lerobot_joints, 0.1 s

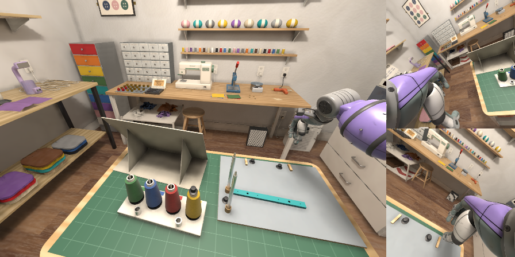R joints 81 65 -44 72 56 -66 27, 587 -520 192, -1 0 -100, 91 -41 -1, 26, tips 15 27 125, 24 67 126, 7 68 125, -10 40 66. L joints 152 89 -84 108 92 -95 20, 401 418 441, 0 0 -100, -100 0 0, 40, tips 15 -9 116, 15 -84 116, 7 -43 74, -10 -40 66. Torso joints 436. Base. Camera 172 -17 561, 83 -16 -54, -19 -98 0
{"right_j1.pos": 81.4, "right_j2.pos": 64.5, "right_j3.pos": -44.4, "right_j4.pos": 72.0, "right_j5.pos": 56.4, "right_j6.pos": -65.7, "right_j7.pos": 26.8, "right_grip.pos": 27, "right_thumb_x.pos": 15.3, "right_thumb_y.pos": 26.6, "right_thumb_z.pos": 124.7, "right_index_x.pos": 24.0, "right_index_y.pos": 67.1, "right_index_z.pos": 125.5, "right_middle_x.pos": 6.8, "right_middle_y.pos": 67.6, "right_middle_z.pos": 125.5, "right_ring_x.pos": -9.9, "right_ring_y.pos": 40.2, "right_ring_z.pos": 65.9, "left_j1.pos": 152.0, "left_j2.pos": 88.5, "left_j3.pos": -83.9, "left_j4.pos": 108.4, "left_j5.pos": 91.9, "left_j6.pos": -95.5, "left_j7.pos": 20.1, "left_grip.pos": 41, "left_thumb_x.pos": 14.9, "left_thumb_y.pos": -9.4, "left_thumb_z.pos": 115.6, "left_index_x.pos": 15.0, "left_index_y.pos": -84.5, "left_index_z.pos": 116.2, "left_middle_x.pos": 6.6, "left_middle_y.pos": -43.4, "left_middle_z.pos": 74.2, "left_ring_x.pos": -10.3, "left_ring_y.pos": -40.0, "left_ring_z.pos": 65.9, "t1.pos": 436.4, "forward.pos": 0.0, "left.pos": 0.0, "turn_left.pos": 0.0}

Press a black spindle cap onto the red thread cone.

{"right_j1.pos": 76.6, "right_j2.pos": 62.0, "right_j3.pos": -44.9, "right_j4.pos": 67.1, "right_j5.pos": 53.3, "right_j6.pos": -58.8, "right_j7.pos": 29.6, "right_grip.pos": 26, "right_thumb_x.pos": 15.4, "right_thumb_y.pos": 26.4, "right_thumb_z.pos": 124.7, "right_index_x.pos": 23.9, "right_index_y.pos": 66.5, "right_index_z.pos": 125.5, "right_middle_x.pos": 6.8, "right_middle_y.pos": 67.0, "right_middle_z.pos": 125.4, "right_ring_x.pos": -9.9, "right_ring_y.pos": 40.2, "right_ring_z.pos": 66.0, "left_j1.pos": 152.0, "left_j2.pos": 88.5, "left_j3.pos": -83.9, "left_j4.pos": 108.4, "left_j5.pos": 91.9, "left_j6.pos": -95.5, "left_j7.pos": 20.2, "left_grip.pos": 41, "left_thumb_x.pos": 15.2, "left_thumb_y.pos": -9.2, "left_thumb_z.pos": 115.0, "left_index_x.pos": 15.0, "left_index_y.pos": -84.6, "left_index_z.pos": 116.3, "left_middle_x.pos": 6.6, "left_middle_y.pos": -43.4, "left_middle_z.pos": 74.3, "left_ring_x.pos": -10.3, "left_ring_y.pos": -39.9, "left_ring_z.pos": 65.4, "t1.pos": 436.4, "forward.pos": 0.0, "left.pos": 0.0, "turn_left.pos": 0.0}
